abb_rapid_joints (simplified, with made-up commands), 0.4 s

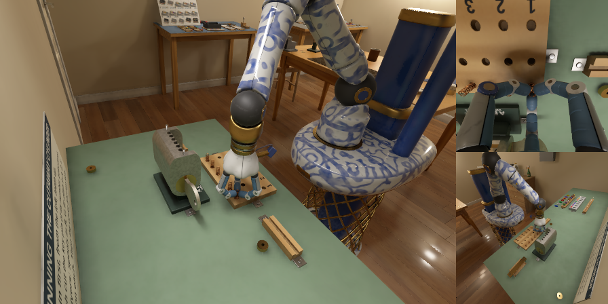R joints 27 37 41 116 -37 41 -22, 470 41 29, 0 -1 -100, 50 86 -1, 7, tips 0 -11 132, 10 6 131, -10 5 132. Torso joints 494. Base. Camera 767 443 514, -44 -69 -58, -87 49 7
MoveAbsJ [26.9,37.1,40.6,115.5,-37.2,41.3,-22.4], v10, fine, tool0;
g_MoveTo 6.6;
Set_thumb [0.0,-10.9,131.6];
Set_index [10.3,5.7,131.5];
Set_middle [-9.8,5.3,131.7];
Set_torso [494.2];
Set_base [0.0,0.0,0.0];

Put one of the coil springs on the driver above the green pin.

MoveAbsJ [31.0,33.4,44.9,113.2,-32.7,46.9,-28.8], v100, fine, tool0;
g_MoveTo 0.0;
Set_thumb [0.0,-3.8,127.6];
Set_index [1.2,0.6,125.3];
Set_middle [-0.5,0.1,124.7];
